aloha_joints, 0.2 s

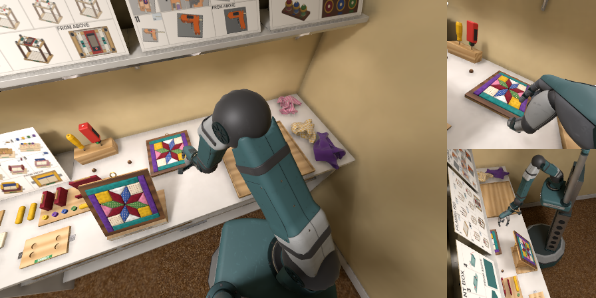R joints -49 40 124 -32 29, 393 427 139, -6 38 -92, 89 43 12, 26, tips 15 18 124, 15 75 126, 6 43 74. Torso joints 724. Base. Head 9 56. Camera 10 184 864, 55 9 -83, 15 -99 0
[-0.854, 0.698, 2.161, -0.558, 0.507, 0.27, 0.015, 0.018, 0.124, 0.015, 0.075, 0.126, 0.006, 0.043, 0.074, 0.724, 0.000, 0.000, 0.000, 0.154, 0.977]

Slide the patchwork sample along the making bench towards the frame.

[-0.898, 0.576, 2.105, -0.229, 0.545, 0.27, 0.015, 0.018, 0.124, 0.015, 0.075, 0.126, 0.006, 0.044, 0.074, 0.724, 0.000, 0.000, 0.000, 0.155, 0.977]
